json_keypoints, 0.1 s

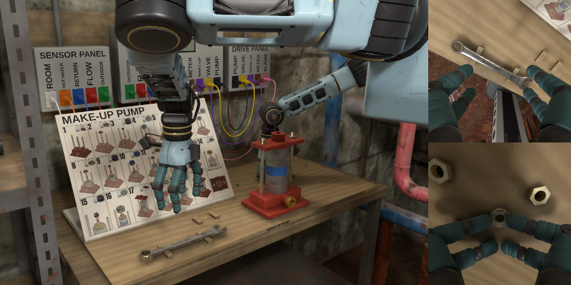R 493 -203 5, 0 0 -100, -40 92 0, 14, tips 19 -15 109, 19 15 109, -19 9 109, -19 -9 109. L 439 238 122, 1 -1 -100, 29 -96 1, 68, tips 18 43 131, 19 -42 131, -19 -42 131, -19 42 131. Base. Camera -110 757 464, 63 -73 -28, -76 -65 0
{"right": {"points": [493.1, -203.1, 124.9, 500.0, -218.3, 4.9, 486.4, -187.3, 5.0], "thumb": [18.5, -15.4, 109.0], "index": [18.6, 14.6, 108.6], "middle": [-18.6, 9.2, 108.8], "ring": [-18.6, -9.3, 109.0]}, "left": {"points": [437.9, 238.8, 242.1, 451.2, 195.7, 122.4, 425.9, 280.4, 121.8], "thumb": [18.0, 42.6, 131.3], "index": [18.6, -42.0, 130.8], "middle": [-18.6, -42.0, 130.8], "ring": [-18.6, 42.3, 130.9]}, "base": [0.0, 0.0, 0.000]}

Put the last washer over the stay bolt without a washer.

{"right": {"points": [492.9, -203.2, 124.6, 500.2, -218.8, 4.5, 486.1, -186.9, 4.6], "thumb": [18.9, -15.5, 109.0], "index": [18.6, 15.1, 109.1], "middle": [-18.6, 7.5, 108.8], "ring": [-18.6, -7.6, 108.9]}, "left": {"points": [437.8, 238.7, 242.2, 451.1, 195.7, 122.5, 425.9, 280.2, 121.9], "thumb": [18.1, 42.3, 130.9], "index": [18.6, -42.4, 130.8]}, "base": [-0.1, 0.0, 0.000]}
